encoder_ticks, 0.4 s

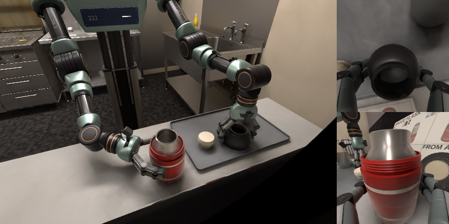R joints 31 -10 35 90 -51 -24, 651 71 61, 50 86 -13, 87 -50 0, 96, tips 0 -57 146, 12 56 147, -12 56 147. L joints 41 13 50 10 -91 -114, 615 359 25, 1 0 -100, 27 96 0, 99, tips 0 59 146, 12 -57 147, -12 -57 147. Torso joints 820. Base. Camera 975 -17 462, -78 24 -58, 31 95 -1
2402,1930,2447,3068,1467,1779,96,0,-57,146,12,56,147,-12,56,147,2516,2193,2612,2156,1016,752,99,0,59,146,12,-57,147,-12,-57,147,820,0,0,2048

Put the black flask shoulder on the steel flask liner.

2402,1930,2445,3069,1467,1776,81,0,-22,143,12,27,146,-12,27,146,2533,2192,2638,2158,971,781,83,0,22,143,12,-27,146,-12,-28,146,820,0,0,2048
